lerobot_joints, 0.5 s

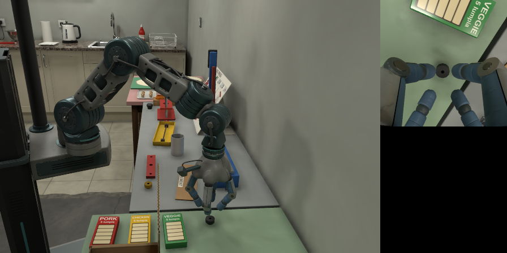R joints 91 -42 36 90 0 54 -98, 348 -493 72, 0 0 -100, 65 76 0, 40, tips 0 -29 157, 30 0 157, 0 30 157, -30 0 157. Torso joints 569. Base. Camera -41 -1092 608, 43 82 -39, 89 -45 3
{"j1.pos": 90.5, "j2.pos": -42.1, "j3.pos": 35.9, "j4.pos": 89.9, "j5.pos": 0.1, "j6.pos": 54.1, "j7.pos": -97.9, "grip.pos": 25, "thumb_x.pos": 0.0, "thumb_y.pos": -29.3, "thumb_z.pos": 157.0, "index_x.pos": 29.5, "index_y.pos": 0.0, "index_z.pos": 157.3, "middle_x.pos": 0.0, "middle_y.pos": 29.6, "middle_z.pos": 157.4, "ring_x.pos": -29.7, "ring_y.pos": 0.0, "ring_z.pos": 157.2, "t1.pos": 569.2, "forward.pos": 0.0, "left.pos": 0.0, "turn_left.pos": 0.0}

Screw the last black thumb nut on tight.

{"j1.pos": 89.7, "j2.pos": -41.5, "j3.pos": 40.1, "j4.pos": 90.0, "j5.pos": 0.2, "j6.pos": 49.7, "j7.pos": -97.6, "grip.pos": 19, "thumb_x.pos": 0.0, "thumb_y.pos": -27.2, "thumb_z.pos": 157.0, "index_x.pos": 25.3, "index_y.pos": 0.0, "index_z.pos": 156.2, "middle_x.pos": 0.0, "middle_y.pos": 25.4, "middle_z.pos": 156.2, "ring_x.pos": -25.5, "ring_y.pos": 0.0, "ring_z.pos": 156.1, "t1.pos": 569.2, "forward.pos": 0.0, "left.pos": 0.0, "turn_left.pos": 0.0}
